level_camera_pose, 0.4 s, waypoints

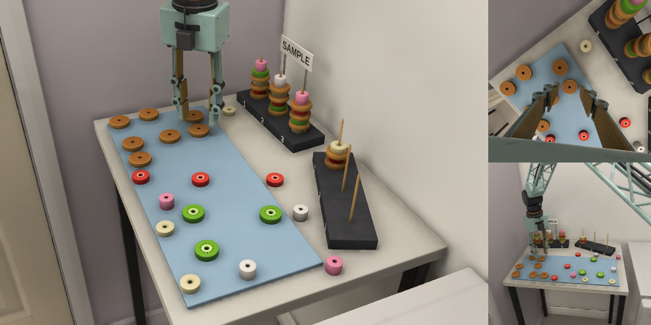R -88 592 1016, 0 100 0, 95 0 -32, 58. Camera 659, 1 58 81, 100 -2 0
R478648504500600500595500468058

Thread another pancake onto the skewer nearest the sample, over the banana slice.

R478655504500600500595500468046
